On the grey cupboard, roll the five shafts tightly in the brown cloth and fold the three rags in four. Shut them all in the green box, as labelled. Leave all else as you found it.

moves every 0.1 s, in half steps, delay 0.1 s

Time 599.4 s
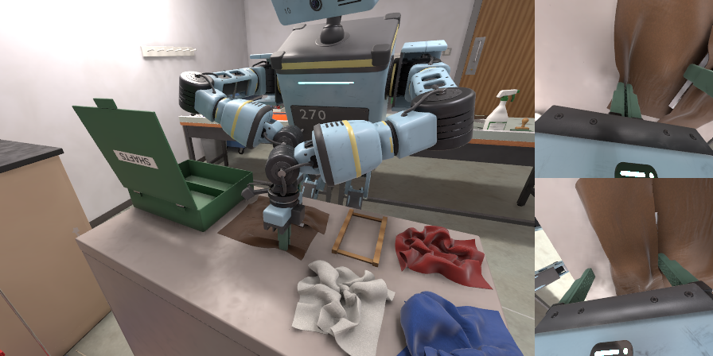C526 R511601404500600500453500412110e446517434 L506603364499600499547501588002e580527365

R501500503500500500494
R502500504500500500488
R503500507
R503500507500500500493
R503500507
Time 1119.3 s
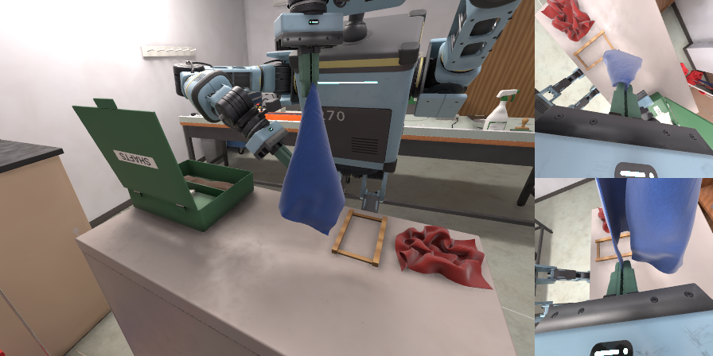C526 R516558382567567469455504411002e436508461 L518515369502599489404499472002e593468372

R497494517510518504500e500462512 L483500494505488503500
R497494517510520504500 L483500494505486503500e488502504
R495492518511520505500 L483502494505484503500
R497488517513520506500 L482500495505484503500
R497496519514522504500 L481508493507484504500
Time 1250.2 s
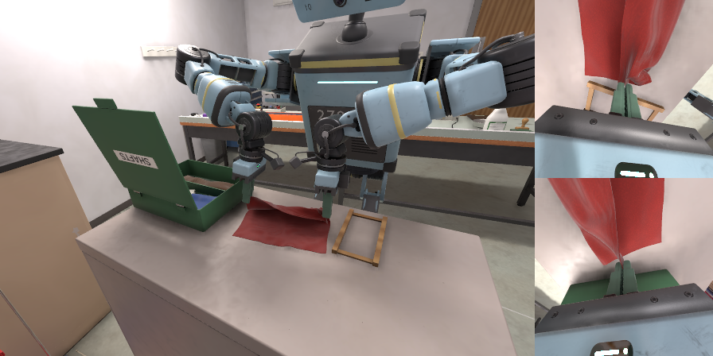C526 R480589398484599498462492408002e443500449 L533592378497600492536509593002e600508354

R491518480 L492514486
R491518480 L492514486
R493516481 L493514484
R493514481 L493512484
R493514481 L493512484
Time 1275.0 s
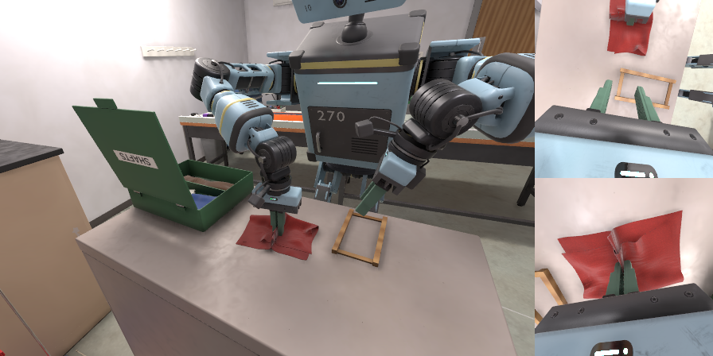C526 R502599376500600500406500533003e459509429 L545568354463591520548500588041e642510352

R500478500
R500478500
R500478500
R500480500
R498480499
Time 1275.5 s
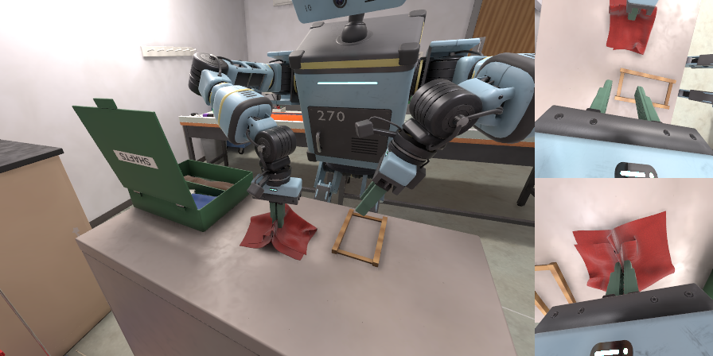C526 R502593376500600500406500533003e458506430 L545568354463591520548500588041e642510352

R499478497
R501478498
R500478500e501482503
R499476502500502500500e500480504
R499474502e500482504
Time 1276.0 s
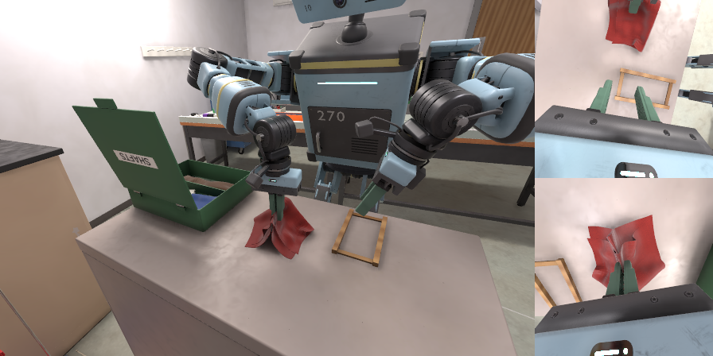C526 R502587376500600500406500534003e458503431 L545568354463591520548500588041e642510352

R499474502500502500500
R499476502
R499474502500502500500
R499474502500504500500
R497474501
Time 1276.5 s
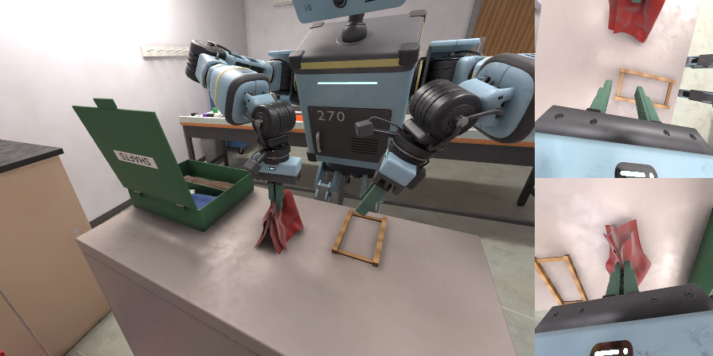C526 R501579377500600500407500536003e457498433 L545568354463591520548500588041e642510352

R496472502500504500500
R496468502
R495468504500504500500
R495466504501504498500
R495466504501506498500e498478511
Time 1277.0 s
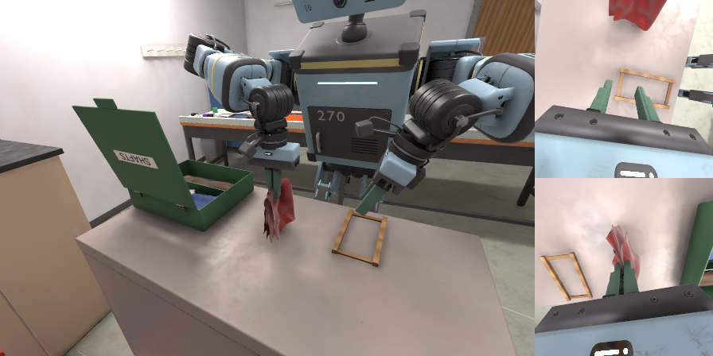C526 R500571378500600500408500539003e455494436 L545568354463591520548500588041e642510352

R495468504
R498480503
R499496502502502501500
hold
hold
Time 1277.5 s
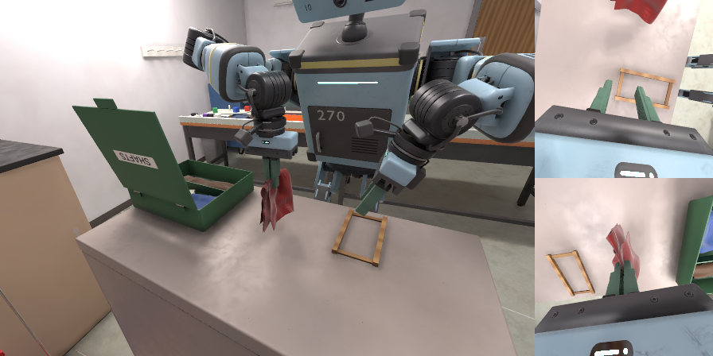C526 R500566378500600501409500542003e455491437 L545568354463591520548500588041e642510352

hold
hold
hold
hold
hold
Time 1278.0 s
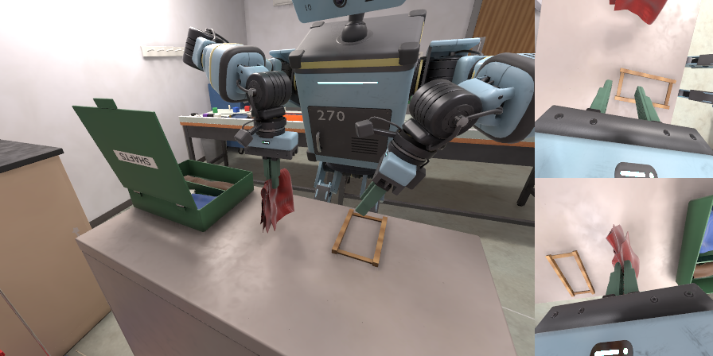C526 R500566378500600501409499542003e455491437 L545568354463591520548500588041e642510352

hold
hold
hold
hold
hold
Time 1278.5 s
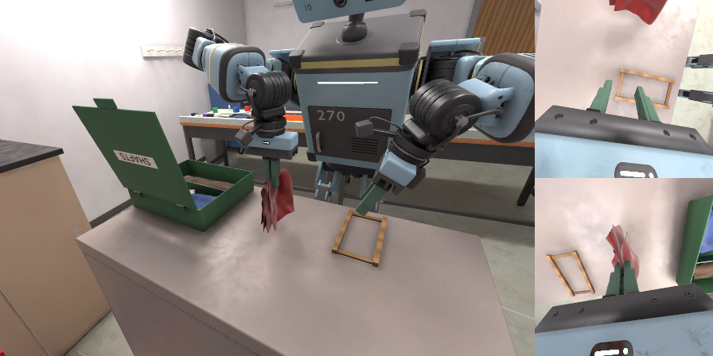C526 R500566378500600501409499542003e455491437 L545568354463591520548500588041e642510352

hold
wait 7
R485484509
R470468517498502499500
R463462521498504499500
R465464523
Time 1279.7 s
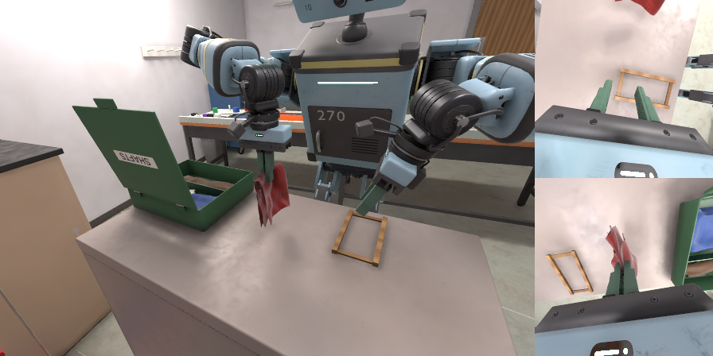C526 R494561381500600500410500543003e451489443 L545568354463591520548500588041e642510352

R466464521500502500500
R463466521500504500500e480482539
R452478527e477486544
R441490534
R435496535500502500500
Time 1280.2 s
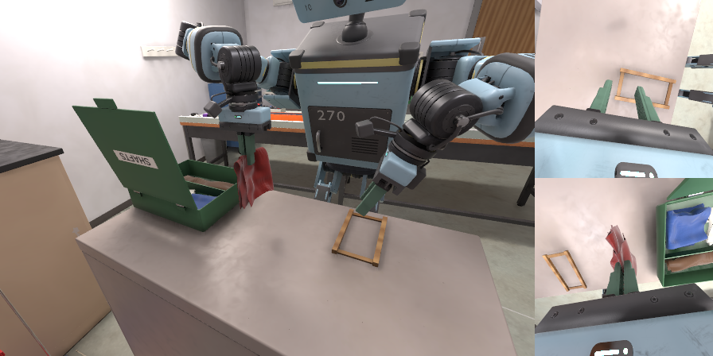C526 R484554387500600500410501545003e446485452 L545568354463591520548500588041e642510352

R435498535500504500500
R436500538
R436498538501502503500e478504554
R435496535502502501500
R438498534500502500500
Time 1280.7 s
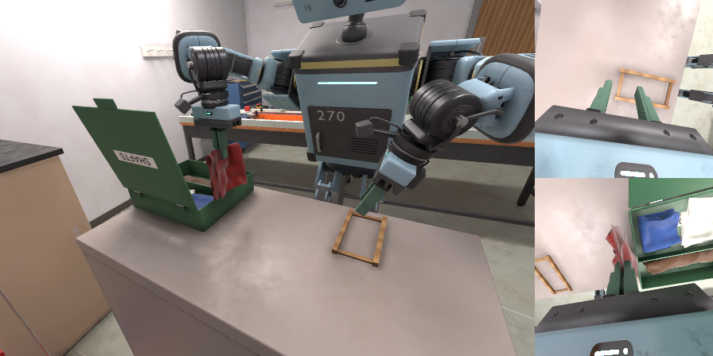C526 R464553398500600500412500547003e437488470 L545568354463591520548500588041e642510352

R442508532500502500500
R447514528
R451518526
R450520527e490514534
R450520527e492510535
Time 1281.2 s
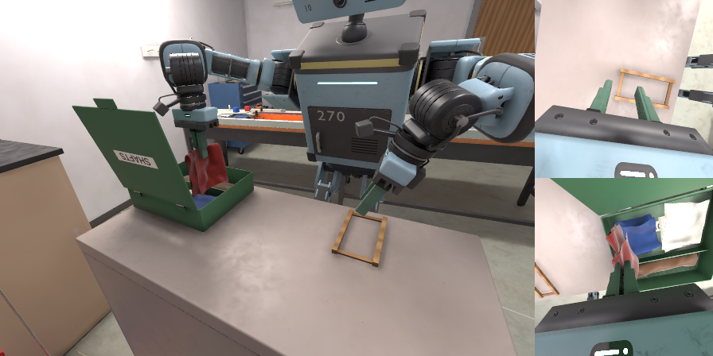C526 R449557406500600500412500547003e433494481 L545568354463591520548500588041e642510352

R453520525
R464528520
R474538515
R479542511
R480540509
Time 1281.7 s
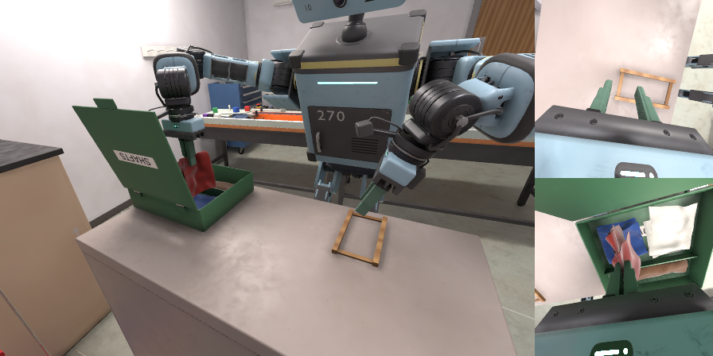C526 R440566411500600500412500547003e431498487 L545568354463591520548500588041e642510352

R485530509
R487518509
R489514507
R490514505
R493508503
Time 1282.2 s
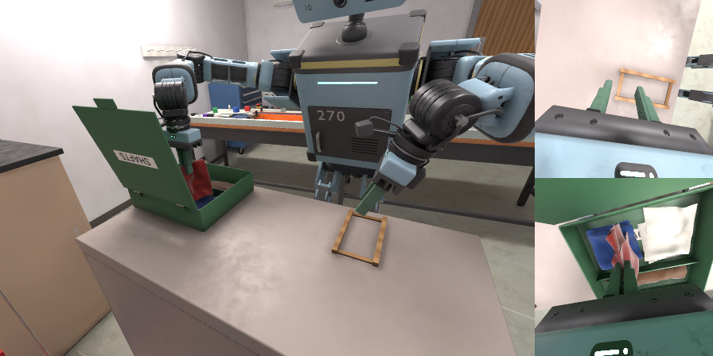C526 R437571413500600500412500547003e430501489 L545568354463591520548500588041e642510352

hold
hold
hold
R487504506
R475506513498500499500
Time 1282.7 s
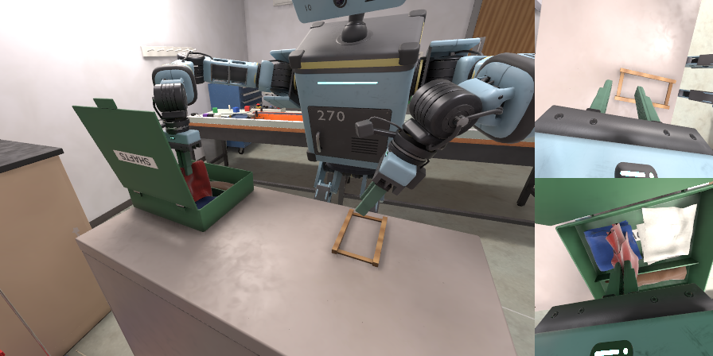C526 R435572414500600500412500547003e430502490 L545568354463591520548500588041e642510352

R470508517
R470508517499500497500
R472508515499500497500
R473508513498500496500e501500517
R474510515
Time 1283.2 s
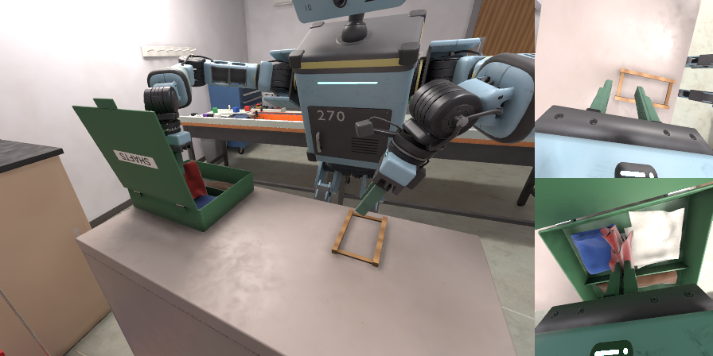C526 R428574418503600498412503547003e430504494 L545568354463591520548500588041e642510352

R475512513
R477514514499500497500
R477514514
R475514513498502496500
R476514511
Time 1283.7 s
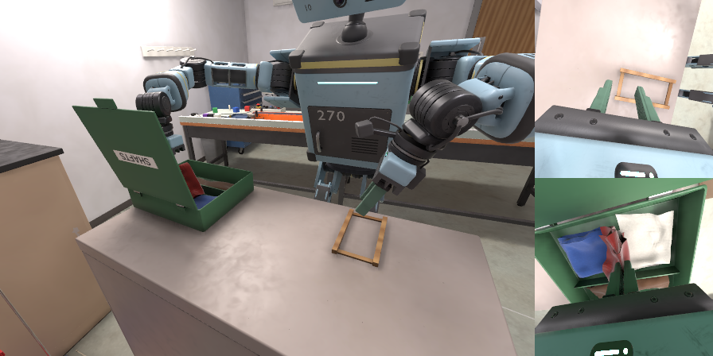C526 R420578422506600497412507547003e429506498 L545568354463591520548500588041e642510352

R479516511498500499500
R481520512498500496500
R479520511498500496500
R479520511498500496500e500518507
R481520512498500496500
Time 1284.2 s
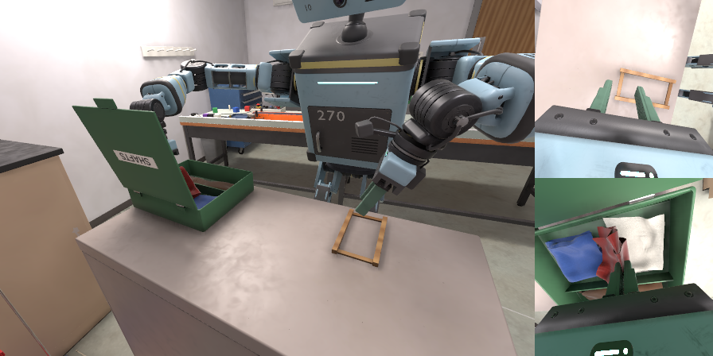C526 R415583425509599495412510547003e429510500 L545568354463591520548500588041e642510352

R481522512498500496500
R482518510498500496500
R485516509498500496500
R486514508498500496500
R486516508498500496500
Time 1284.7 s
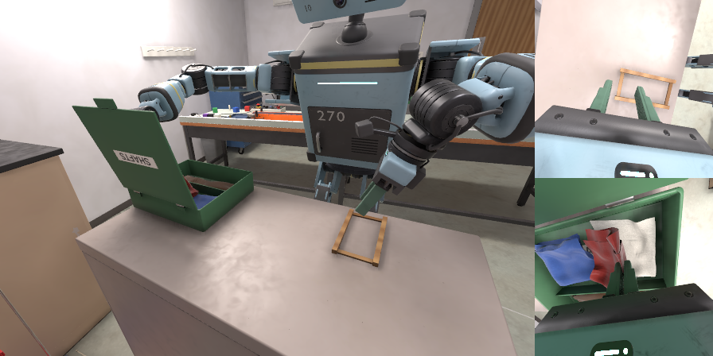C526 R410588428513599493413515547003e429512501 L545568354463591520548500588041e642510352

R484516507498500496500
R483516508498500496500
R486514508498500496500
R489512507498500496500
R489512507498500496500
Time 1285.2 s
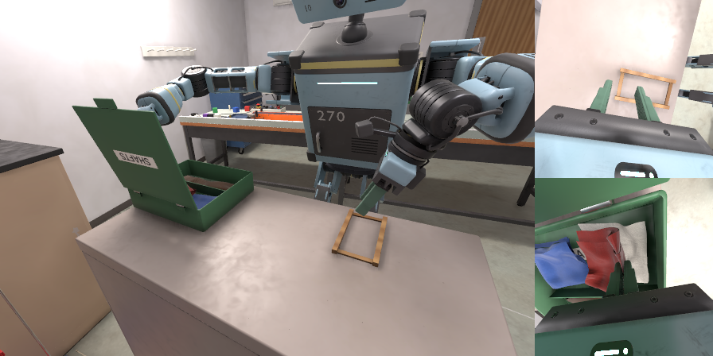C526 R406592430516598491413519546003e429514500 L545568354463591520548500588041e642510352

R490510505498500496500
R493506503
hold
hold
R500500500500500500510
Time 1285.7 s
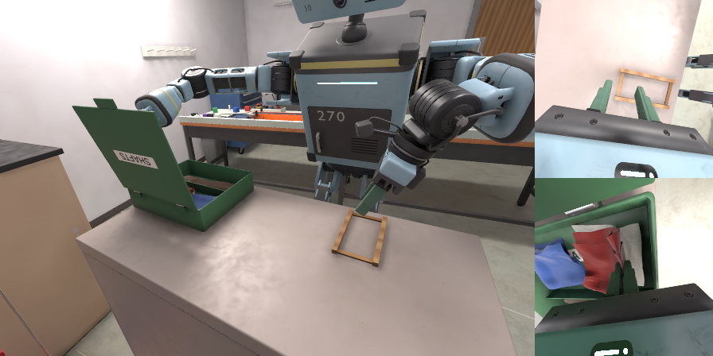C526 R404594430518598490414521546003e429515500 L545568354463591520548500588041e642510352

R499500502501500498511
R499502502
R499502502500502500505
hold
R499500502502500501500
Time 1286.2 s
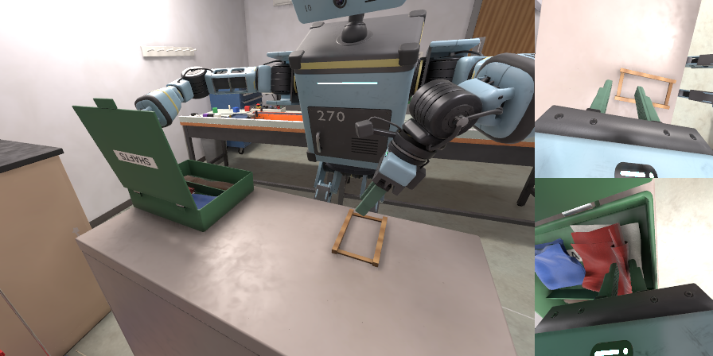C526 R404594431518598490414521547019e429515500 L545568354463591520548500588041e642510352

R499494502502500504500
R497488501503500507500
R497486501505500508500
R499486502505500508500
R496484502506500509500
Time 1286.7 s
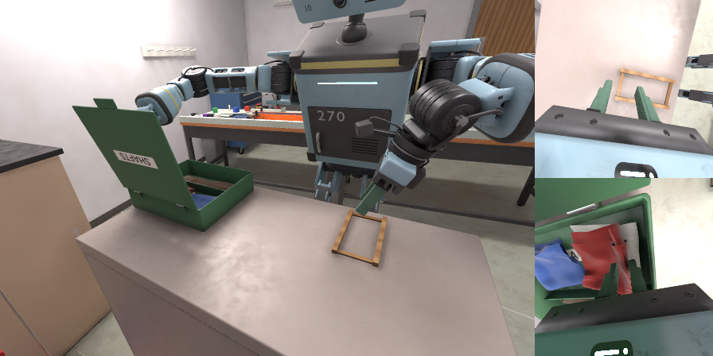C526 R404592431514599493413516547019e429514501 L545568354463591520548500588041e642510352

R495484504505500510500
R496484502505500510500
R494484501505500510500
R494484501505500508500
R496482502504500505500
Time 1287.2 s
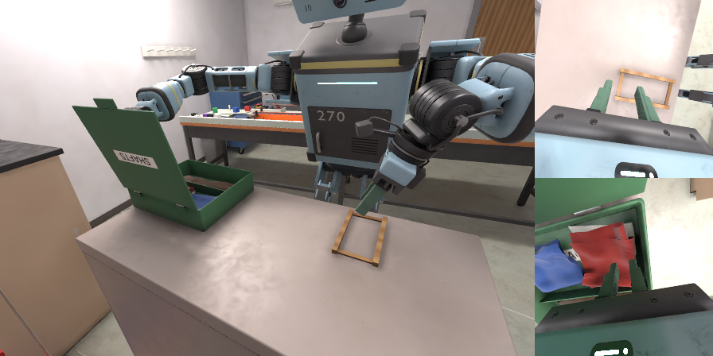C526 R402587432504600498412504548019e429512501 L545568354463591520548500588041e642510352

R495482504504500505500
R495482504503500507500
R496480502
R496476502500500500503e499488502
R496476502
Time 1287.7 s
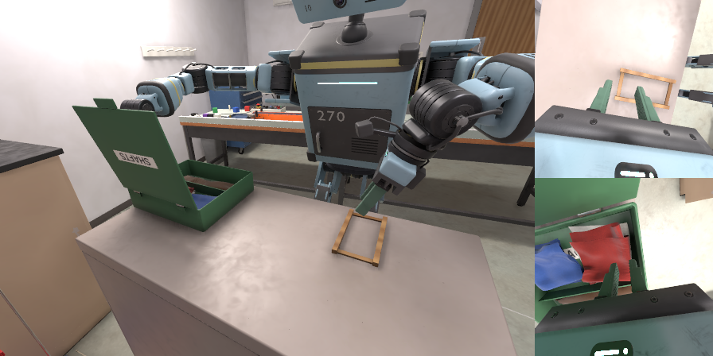C526 R401582432500600500412500548019e429511502 L545568354463591520548500588041e642510352

R498474499500500500505
R511468493499500502500
R527460487496500502504
R534458484493500503500
R535458482493500503505
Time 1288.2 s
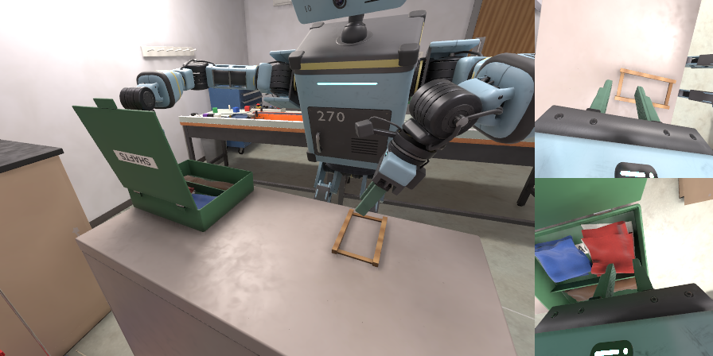C526 R406572430499600497412500548031e430508505 L545568354463591520548500588041e642510352

R535458482493500503500
R534458484493500503504
R534458484495500504500
R532460483496500502500
R519476488497500501500
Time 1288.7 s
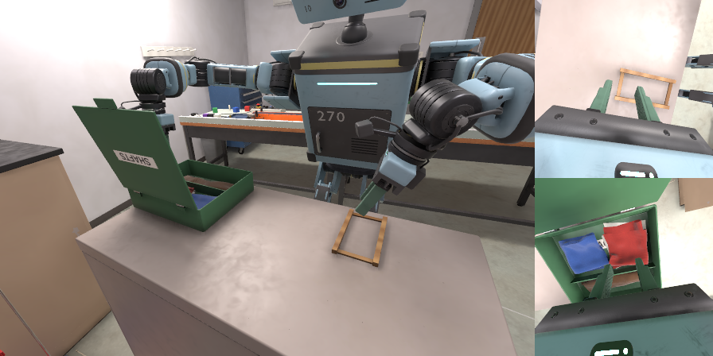C526 R415560426495600492412500548040e430506506 L545568354463591520548500588041e642510352

hold
R500500500
hold
R502496501500498500500
R508478498500486500500
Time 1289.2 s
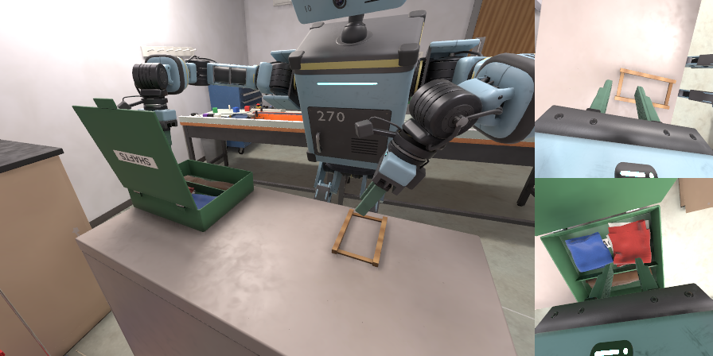C526 R416559425495599491412500547040e430506506 L545568354463591520548500588041e642510352

R515458495502474501500e502482494
R518450495503468502500e503474492
R518450495503468502497e502478489
R519448493503468502500
R518448495502468501500
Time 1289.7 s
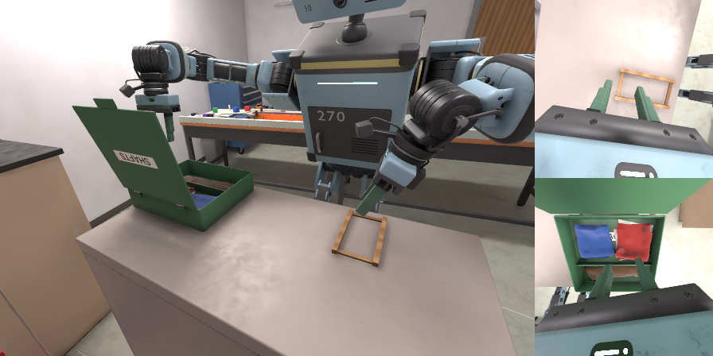C526 R420547424496600492403498524037e431502505 L545568354463591520548500588041e642510352

R516448493502468501500
R518448495504470500500
R519448493503470502500
R516452493502470501500
R509472496502482501500
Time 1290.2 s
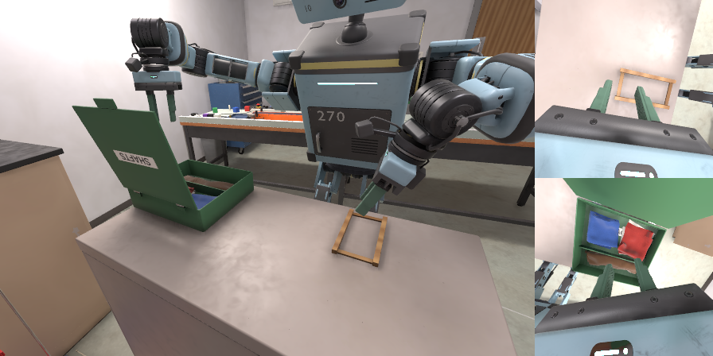C526 R425532422497600493400496491037e432496500 L545568354463591520548500588041e642510352

hold
R500500500
hold
R498498499500498500500
R496484491496486502500
R493470481491476504497
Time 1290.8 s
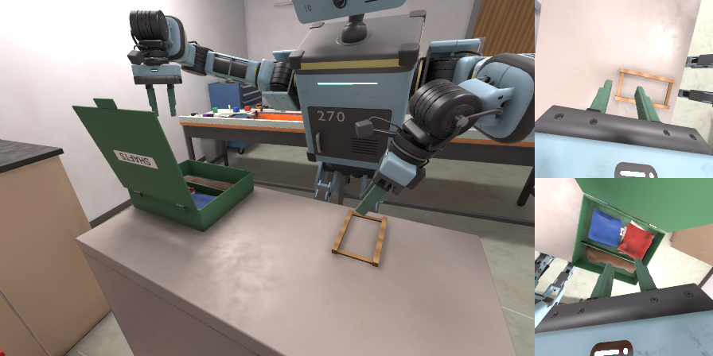C526 R425529421496600492401495484037e432495500 L545568354463591520548500588041e642510352

R492464479491472504500
R492462479490470505500
R491462477490470505500e504482493
R491464477490470505500
R492464479490470505500
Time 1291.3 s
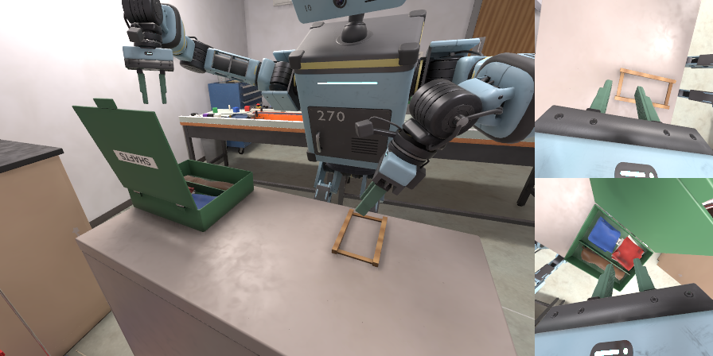C526 R423519415496598481410488458034e432492497 L545568354463591520548500588041e642510352

R492464479490470505500
R492462479490470505500
R492464479491470504500
R491464477491472504500
R491464477490472505497
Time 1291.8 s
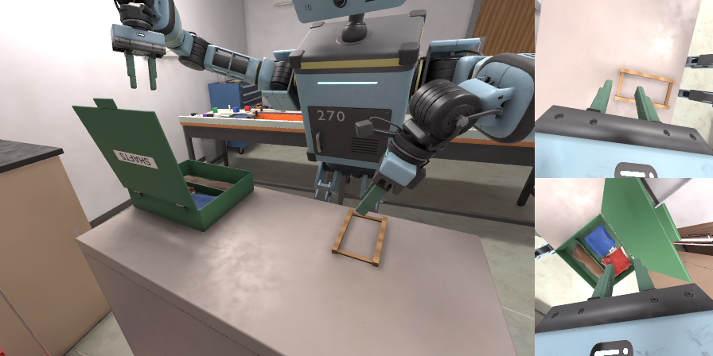C526 R421508409499596471426480436034e433489494 L545568354463591520548500588041e642510352

R492464479490470505497
R491468477490472505500
R484488466492476502500
R474508455494482501500e505492463
R469518448497484501500e509490456
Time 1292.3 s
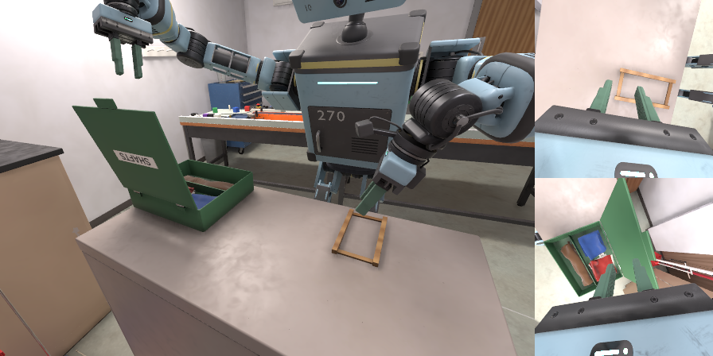C526 R417503401504593464444472422031e434487487 L545568354463591520548500588041e642510352

R469518448496484500500e507498448
R471518449496484500500
R472518454497486501500
R484510473497492501500
R495504490
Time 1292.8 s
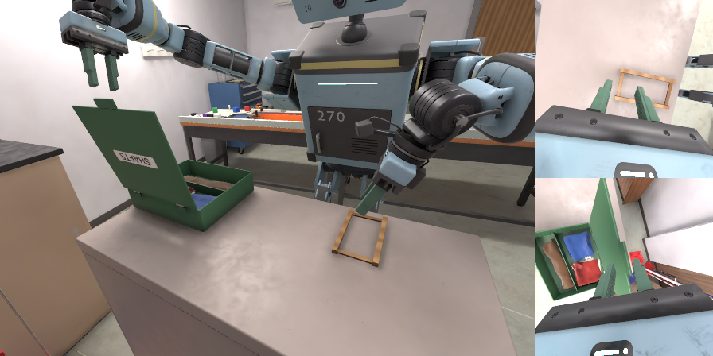C526 R410508389509592462454470416031e436487474 L545568354463591520548500588041e642510352

R500498500
hold
hold
hold
R500510496
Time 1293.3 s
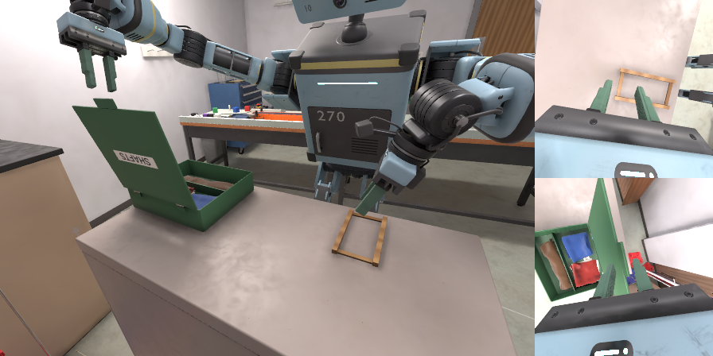C526 R409508388509592462455470416031e436487473 L545568354463591520548500588041e642510352

R501520491
R502526489
R502526489
R502524489499500502500
R502524489
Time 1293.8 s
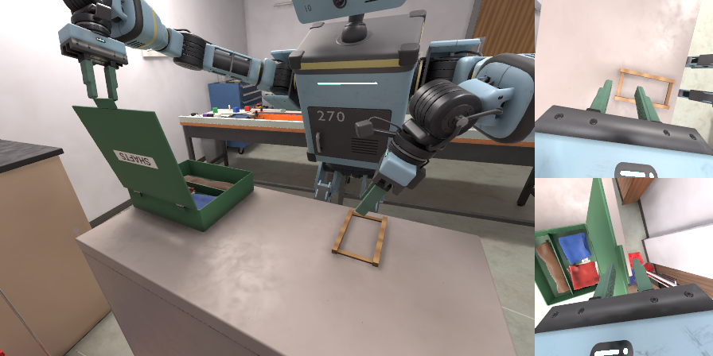C526 R410513386509592462455469416031e436490472 L545568354463591520548500588041e642510352

R504526490
R502524489
R502514494
hold
hold
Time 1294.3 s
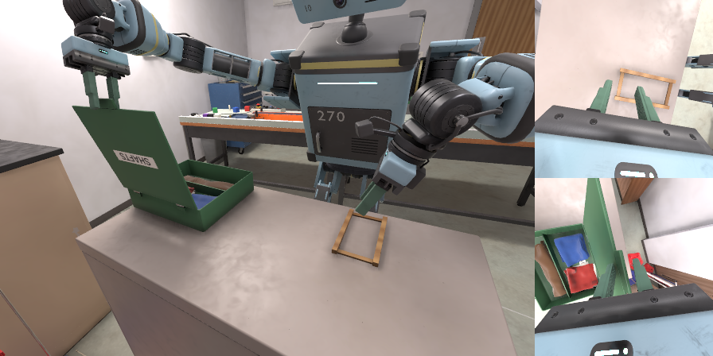C526 R411518384508592461455469416031e435492472 L545568354463591520548500588041e642510352

hold
hold
R501500503
R503500507498500499500
R505498508
R506498509497500501500e497496517
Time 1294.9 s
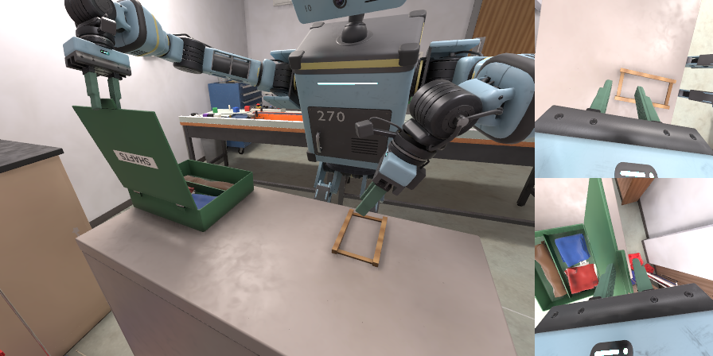C526 R411518385509592461455469417031e434493473 L545568354463591520548500588041e642510352

R505498510497500501500e495498518
R505498510e497500517
R505498508498498499500e499498516
R505500508497498498500e498500515
R504500509e497508517
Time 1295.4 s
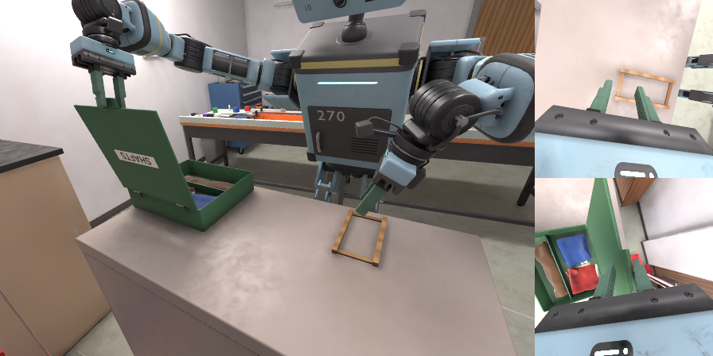C526 R412518387509591459455467417031e434492478 L545568354463591520548500588041e642510352

R505498510498500499500
R505498510
R505498510498500499500
R505498510
R504498509497498501500
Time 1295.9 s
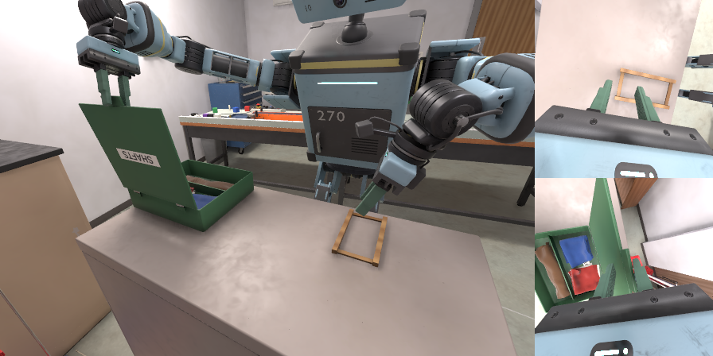C526 R414517390510590457455466418031e432493483 L545568354463591520548500588041e642510352

R504500509
R505500508498500499500
R504500505
hold
hold
